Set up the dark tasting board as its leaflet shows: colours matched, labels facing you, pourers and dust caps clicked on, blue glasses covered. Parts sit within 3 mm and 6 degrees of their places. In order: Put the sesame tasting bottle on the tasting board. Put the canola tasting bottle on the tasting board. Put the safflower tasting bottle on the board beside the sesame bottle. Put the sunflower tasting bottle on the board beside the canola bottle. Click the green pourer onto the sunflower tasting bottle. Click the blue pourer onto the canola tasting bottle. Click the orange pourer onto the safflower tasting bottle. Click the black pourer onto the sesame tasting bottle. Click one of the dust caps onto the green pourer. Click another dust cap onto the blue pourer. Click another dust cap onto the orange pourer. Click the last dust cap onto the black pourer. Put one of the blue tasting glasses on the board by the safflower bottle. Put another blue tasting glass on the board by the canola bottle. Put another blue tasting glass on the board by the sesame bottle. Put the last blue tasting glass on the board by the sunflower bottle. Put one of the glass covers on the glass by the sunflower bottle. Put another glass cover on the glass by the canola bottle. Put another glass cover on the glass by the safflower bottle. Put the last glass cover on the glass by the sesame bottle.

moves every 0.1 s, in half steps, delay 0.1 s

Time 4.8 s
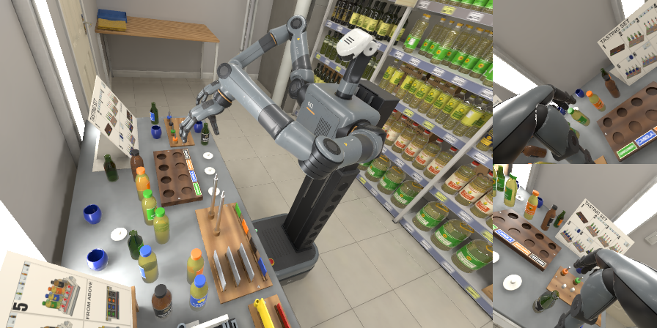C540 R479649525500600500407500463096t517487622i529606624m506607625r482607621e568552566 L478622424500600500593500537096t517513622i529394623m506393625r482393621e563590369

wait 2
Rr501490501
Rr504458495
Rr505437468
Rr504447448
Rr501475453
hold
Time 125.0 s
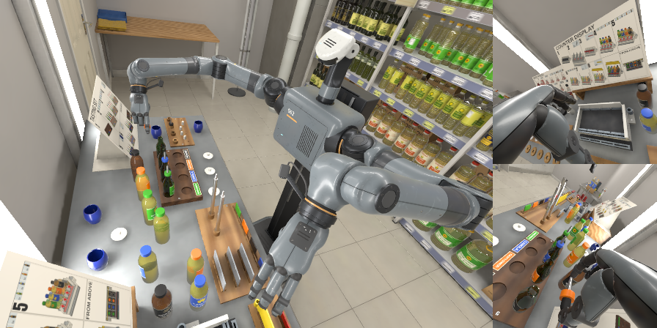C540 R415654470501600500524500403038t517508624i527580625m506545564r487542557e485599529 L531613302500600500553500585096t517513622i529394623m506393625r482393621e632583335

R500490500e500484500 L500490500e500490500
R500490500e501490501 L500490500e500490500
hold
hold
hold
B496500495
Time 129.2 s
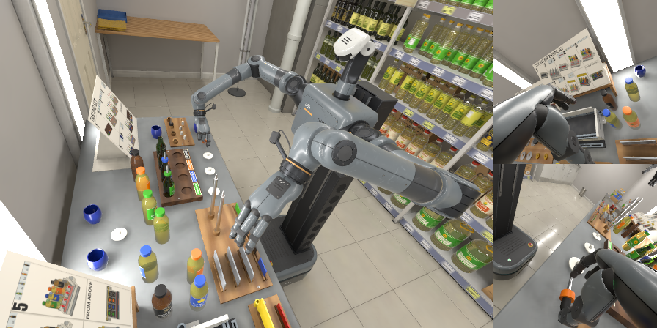C540 R474697514501600500537500407038t517508624i527580625m506545564r487542557e530605568 L523612329500600500568500573096t517513622i529394623m506393625r482393621e627582341

R499516499
R500514500
R501508501
R500506500
R500504500
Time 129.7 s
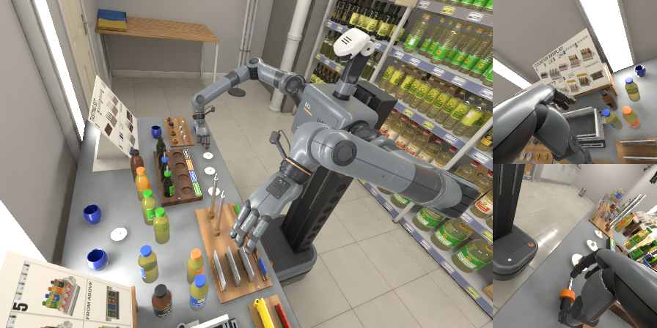C540 R474700514501600500537500407038t517508624i527580625m506545564r487542557e529607568 L523612329500600500568500573096t517513622i529394623m506393625r482393621e627582341

R500504500
hold
Rt501507500i499493500
Rt501502500i500498500
Rt500499500i500501500
Rt500499500i500501500
Rt500498500i500502500
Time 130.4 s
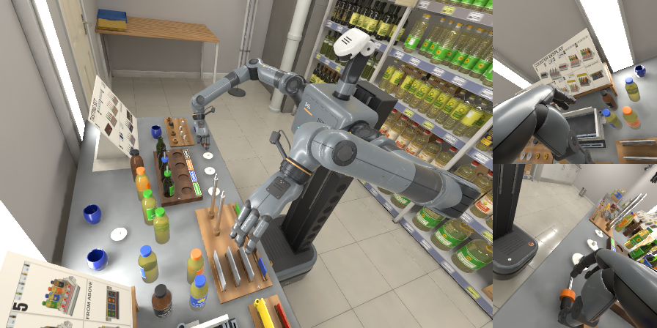C540 R474701514500600500537500407040t517507624i527581625m506545564r487542557e529607567 L523612328500600500568500573096t517513622i529394623m506393625r482393621e627582341

R500502500t500497500i500502500
Rt500495500i501507500m500500502r500499501
Ri501507500m500499506r500499505
Rt500499500m500500506
Rm500500506r500499506
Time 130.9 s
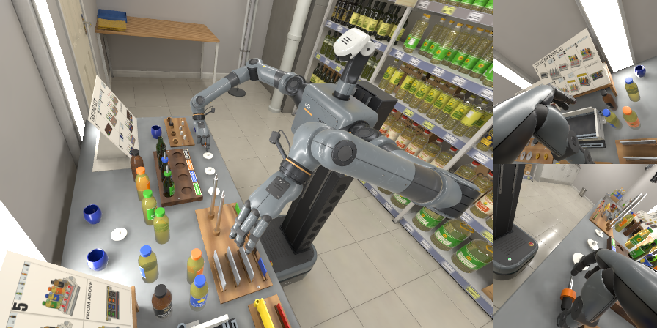C540 R474701514500600500537500407048t517502624i527588625m506544567r487541560e529607567 L523612329500600500568500573096t517513622i529394623m506393625r482393621e627582341

Rm500500506r500499505
Rr500499504
Rr500500503
hold
Rm500500501
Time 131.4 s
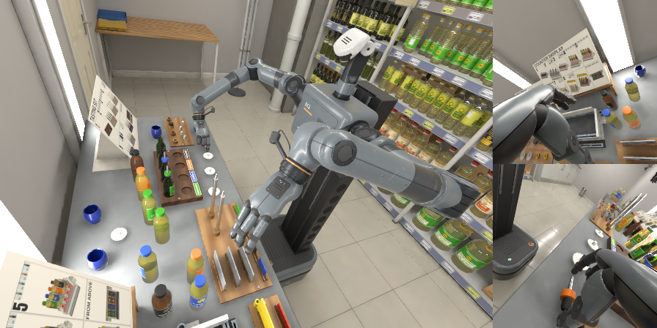C540 R474701514500600500537500407047t517503624i527589625m506544575r487540567e529607567 L523612329500600500568500573096t517513622i529394623m506393625r482393621e627582341

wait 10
R500484500499500501500
R500472500
R501480501e511500508
R501494499e511518508
Re514532508
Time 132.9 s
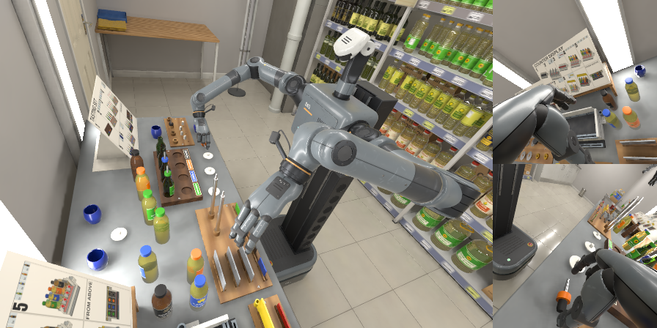C540 R474697514500600499537499407047t517503624i527589625m506544575r487540567e531607569 L523612328500600500568500573096t517513622i529394623m506393625r482393621e627581341

Re518538510
Re520538508
R500500500500498500500e520544506
Re520548503
R501500499e517548500
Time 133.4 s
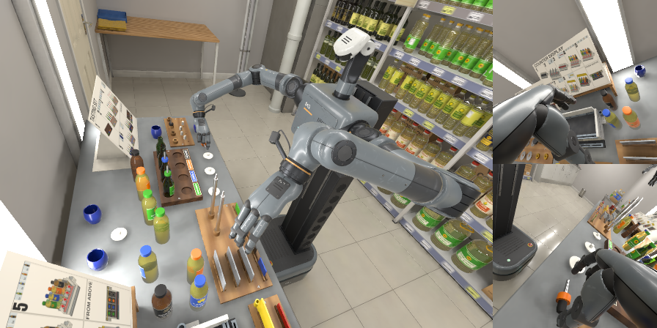C540 R474697514500600499538499407047t517503624i527589625m506544575r487540567e535616571 L523612329500600500568500573096t517513622i529394623m506393625r482393621e627581341

Re521552499
Re518556493
Re520560489
R500494500499504501500t500504500i500495500e523544494
R501480501497512506500t500510500i499489500e524512510
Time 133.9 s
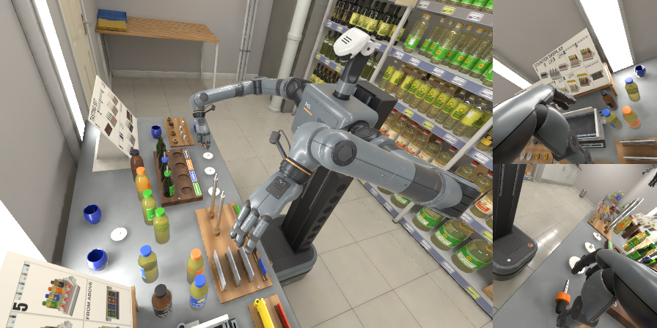C540 R474697514500600499538499407047t517503624i527589625m506544575r487540567e540630570 L523612329500600500568500573096t517513622i529394623m506393625r482393621e627581341

R500476503496520510500t500511500i499488500
R503484503494528511500t500510500i499488500
R503492503493530513500t500509500i500495500
R503496503493532516500t500497500i500499500
R503496503496532516500t500501499i499495499m500500499r500500499
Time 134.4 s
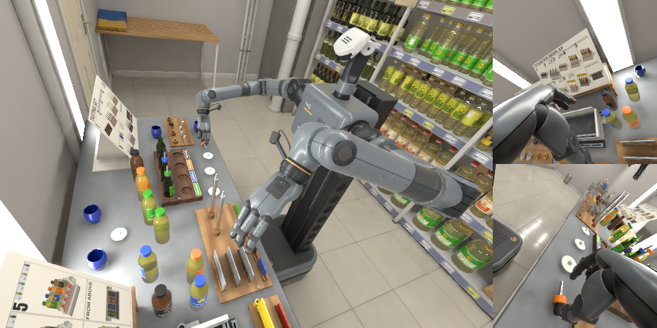C540 R474693515489599495516497401026t517516624i526575625m506544575r487540567e553630576 L523612329500600500568500573096t517513622i529394623m506393625r482393621e627581341

R503496503496532516500t500499500i500498500m500499500r500499500
R501496501496532516500t500504500m500499500r500500501
R501496501499532516500t500502500i500499500m500500501r500500501
R501496501500532517500t500506499i499495499m500500499r500501499
R503496500500530517500t500501500i500499500m500501500r500500499
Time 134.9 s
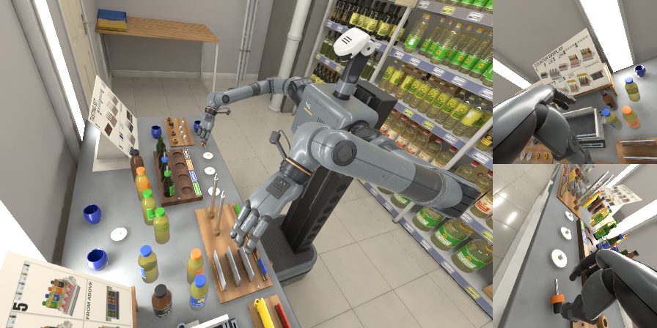C540 R474692516475597498488495401025t517517624i526573625m506543575r487540567e562628581 L523612329500600500568500573096t517513622i529394623m506393625r482393621e627581341

R503496500500530517500t500502500i500502500
R503496500501532516500
R504500499503532517500
R501502499503532517500
R501504499506532517500
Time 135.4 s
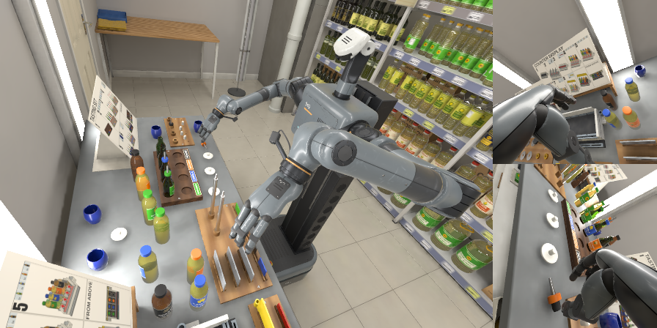C540 R474691516462592508461492408022t517519623i526573625m506544575r487540566e574633581 L523612329500600500568500573096t517513622i529394623m506393625r482393621e627581341

R501504499507532516500
R500504497507532516500
R499504499509532514500
R499504499510532516500
R500504497511532514500
